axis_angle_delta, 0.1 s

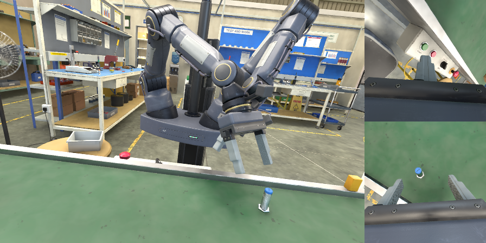R 502 272 883, 39 43 -82, 75 -66 1, 90. L 361 180 842, 40 -37 -84, 68 -50 55, 0. Camera 908 201 1089, -92 -25 -31, -29 95 10

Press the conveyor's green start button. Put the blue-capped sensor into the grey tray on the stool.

right position: -0.1 1.1 -1.6; rotation: -0.57 0.76 0.31 1.6
left position: 0.3 -0.2 -0.9; rotation: 0.90 -0.28 -0.32 3.1
